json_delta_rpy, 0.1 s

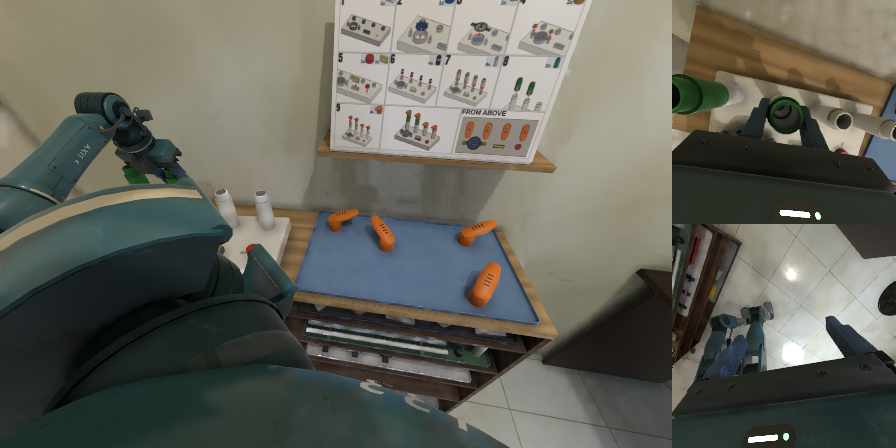R 282 -361 257, 0 0 -100, 0 -100 0, 110. L 119 757 206, 27 28 -92, 72 -69 0, 41. Base. Head 49 41. Camera 84 64 529, 49 57 -66, 76 -65 0

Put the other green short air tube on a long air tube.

{"left": {"grip": 0.50}}
